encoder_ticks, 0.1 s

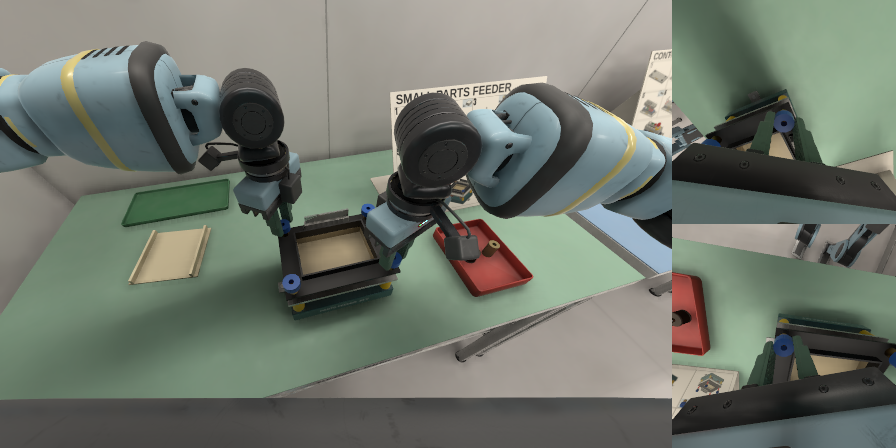R joints 114 31 -81 119 95 -98 -128, 397 -97 1008, 0 0 -100, -59 81 0, 26. L joints 129 29 -98 104 101 -86 143, 470 101 1010, 2 0 -100, 94 -35 1, 27. Torso joints 430. Base. Head 0 49. Camera 180 0 1337, 66 0 -75, 0 -100 0
3350,2405,1130,3403,3127,933,590,26,3511,2376,928,3234,3196,1074,3679,27,430,0,0,2048,2047,2601

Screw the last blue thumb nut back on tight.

3354,2405,1124,3403,3128,937,903,14,3499,2375,939,3231,3191,1064,3366,14,430,0,0,2048,2047,2601
